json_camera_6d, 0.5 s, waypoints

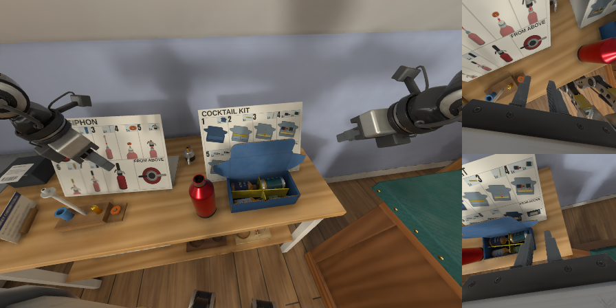R 303 -44 400, -8 17 98, 99 -11 10, 21. L -335 23 404, 11 54 83, 86 36 -35, 32. Base. Camera 565, 0 -70 -72
{"right": {"position": [0.303, -0.044, 0.400], "rotation": [-0.122, -0.980, 0.157, 0.989, -0.107, 0.102], "gripper": 0.021}, "left": {"position": [-0.335, 0.023, 0.404], "rotation": [0.494, -0.757, 0.428, 0.863, 0.365, -0.350], "gripper": 0.032}, "base": [0.000, 0.000, 0.000]}

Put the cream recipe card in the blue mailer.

{"right": {"position": [0.303, -0.044, 0.400], "rotation": [-0.122, -0.980, 0.157, 0.989, -0.107, 0.101], "gripper": 0.021}, "left": {"position": [-0.519, 0.048, 0.383], "rotation": [0.136, -0.890, 0.435, 0.990, 0.106, -0.094], "gripper": 0.032}, "base": [0.000, 0.000, 0.000]}
